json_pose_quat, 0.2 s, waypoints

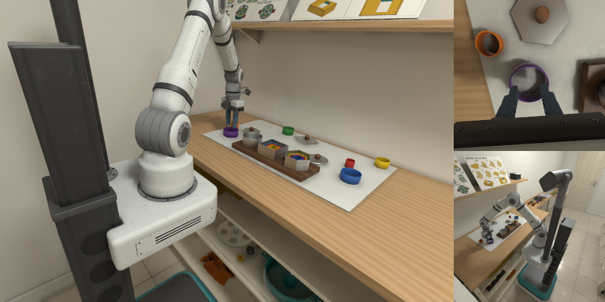R 531 272 64, 0 -1 -100, 1 -100 1, 36. Base. Camera -187 -531 433, 59 68 -43, 77 -64 4
{"arm": {"position": [0.531, 0.272, 0.064], "rotation": [0.003, 1.000, 0.006, 0.000], "gripper": 0.036}, "base": [0.000, 0.000, 0.000]}

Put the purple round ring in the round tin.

{"arm": {"position": [0.531, 0.272, 0.061], "rotation": [0.001, 1.000, 0.005, 0.000]}}
